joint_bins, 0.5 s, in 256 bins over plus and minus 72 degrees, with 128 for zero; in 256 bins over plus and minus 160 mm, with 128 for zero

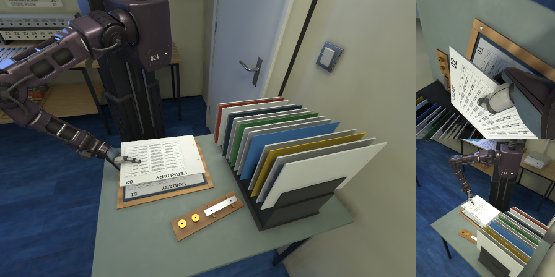R joints -16 82 -69 111 81 45 135, 257 -288 81, 81 58 11, 21 -11 -97, 0, tips 13 33 104, 17 46 105, 3 44 105, -10 40 102, -24 42 92. Torso joints 739. Base. Camera 703 -518 660, -39 61 -70, 81 59 6

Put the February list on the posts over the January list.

128 125 128 124 132 122 125 0 126 119 131 128 134 130 128 131 129 127 131 129 128 128 128 128 128 128 128
